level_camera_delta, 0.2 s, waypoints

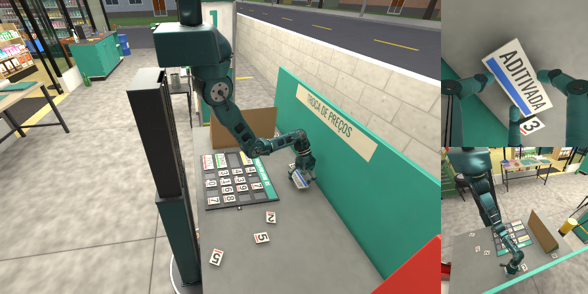R 407 798 774, 0 100 0, -63 0 78, 71, tips 0 -43 152, 41 23 152, -37 21 152. Base. Camera 819, -1 60 80, 100 2 0

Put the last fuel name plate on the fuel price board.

R500482500500500500485t500506499i489493498m508495498 B500500500
